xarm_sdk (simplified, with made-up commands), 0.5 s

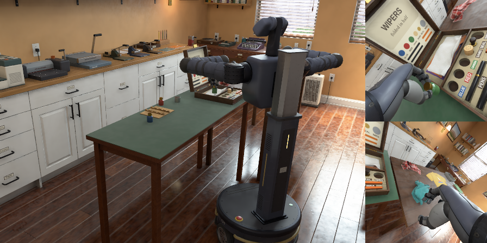R 520 -399 983, 17 -3 -98, 97 -16 18, 39, tips 15 20 124, 24 74 126, 7 74 125, -10 40 66, -21 39 59. L 559 58 904, -2 0 -100, -100 -9 2, 17, tips 14 -30 124, 24 -62 126, 6 -63 125, -10 -43 56, -22 -42 51. Base. Camera -1413 1160 1510, 85 -37 -37, -39 -92 3
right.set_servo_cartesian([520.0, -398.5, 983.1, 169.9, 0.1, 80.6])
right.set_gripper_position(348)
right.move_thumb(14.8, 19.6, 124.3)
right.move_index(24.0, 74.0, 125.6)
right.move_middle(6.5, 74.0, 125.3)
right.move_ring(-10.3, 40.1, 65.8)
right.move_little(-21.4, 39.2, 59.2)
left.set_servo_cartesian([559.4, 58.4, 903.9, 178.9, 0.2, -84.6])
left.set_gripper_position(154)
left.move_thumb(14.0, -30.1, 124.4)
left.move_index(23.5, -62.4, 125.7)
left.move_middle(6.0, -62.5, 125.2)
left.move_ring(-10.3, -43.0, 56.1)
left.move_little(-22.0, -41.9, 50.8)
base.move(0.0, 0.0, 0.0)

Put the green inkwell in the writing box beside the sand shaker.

right.set_servo_cartesian([519.7, -398.6, 982.9, 169.9, 0.0, 80.6])
right.set_gripper_position(347)
right.move_thumb(15.0, 19.5, 124.3)
right.move_index(23.9, 73.6, 125.6)
right.move_middle(6.5, 73.6, 125.2)
right.move_ring(-10.4, 40.1, 65.7)
right.move_little(-21.6, 39.5, 58.6)
left.set_servo_cartesian([591.4, -25.7, 899.1, 179.1, 0.1, -88.7])
left.set_gripper_position(25)
left.move_thumb(15.4, -44.6, 120.4)
left.move_index(22.3, -54.7, 123.4)
left.move_middle(5.5, -55.8, 122.6)
left.move_ring(-10.4, -43.3, 56.0)
left.move_little(-21.6, -41.9, 50.7)
